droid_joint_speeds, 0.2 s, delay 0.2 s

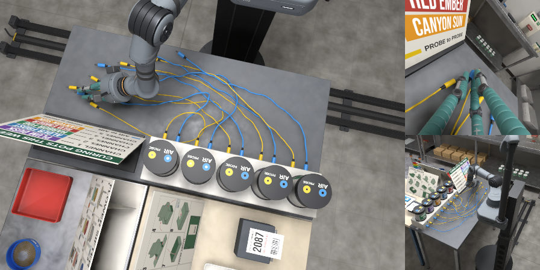R joints 67 -46 82 87 -127 63 -114, 488 -531 50, 8 -85 -52, -4 -53 85, 17. Torso joints 842. Base. Camera 769 -69 1058, -20 -1 -98, -19 98 3

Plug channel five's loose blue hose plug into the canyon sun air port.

[-0.12, -0.13, -0.53, 0.37, 0.63, -0.11, 0.36, 1.00, 0.000, 0.000, 0.000, 0.00]
